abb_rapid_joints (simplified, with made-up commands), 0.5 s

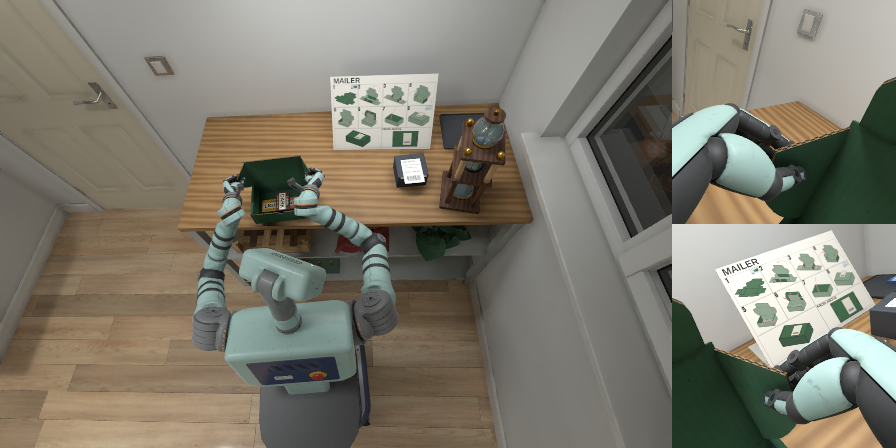R joints 71 21 -31 106 36 -125 167, 652 -52 1013, 76 44 -47, 50 -87 0, 0, tips 14 35 103, 21 45 106, 3 48 103. L joints 56 30 -9 116 37 -110 143, 655 199 1014, 76 -46 -45, -51 -86 0, 0, tips 15 -35 103, 22 -45 106, 3 -47 103. Torso joints 146. Base. Camera -102 -179 2001, 47 4 -88, -7 -99 -8
T_ROB_R: MoveAbsJ [71.5,21.1,-30.9,105.8,36.5,-124.6,167.3], v10, fine, tool0;
T_ROB_R: g_MoveTo 0.0;
T_ROB_R: Set_thumb [13.7,35.4,103.4];
T_ROB_R: Set_index [21.1,45.4,106.0];
T_ROB_R: Set_middle [3.3,47.6,103.4];
T_ROB_L: MoveAbsJ [56.4,30.2,-9.1,115.7,37.3,-110.3,143.1], v10, fine, tool0;
T_ROB_L: g_MoveTo 0.0;
T_ROB_L: Set_thumb [14.7,-34.9,103.5];
T_ROB_L: Set_index [21.8,-44.8,105.6];
T_ROB_L: Set_middle [3.5,-46.8,103.4];
Set_torso [146.3];
Set_base [0.0,0.0,0.0];

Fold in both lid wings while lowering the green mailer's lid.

T_ROB_R: MoveAbsJ [68.0,9.6,-31.5,103.9,22.9,-131.6,172.0], v100, fine, tool0;
T_ROB_R: Set_thumb [14.9,47.4,98.8];
T_ROB_R: Set_index [16.8,31.7,100.5];
T_ROB_R: Set_middle [4.3,47.4,103.3];
T_ROB_L: MoveAbsJ [53.9,25.4,-13.7,119.6,29.3,-114.7,149.7], v80, fine, tool0;
T_ROB_L: g_MoveTo 0.1;
T_ROB_L: Set_thumb [14.3,-47.0,98.5];
T_ROB_L: Set_index [17.0,-31.9,99.7];
T_ROB_L: Set_middle [3.2,-45.2,103.5];
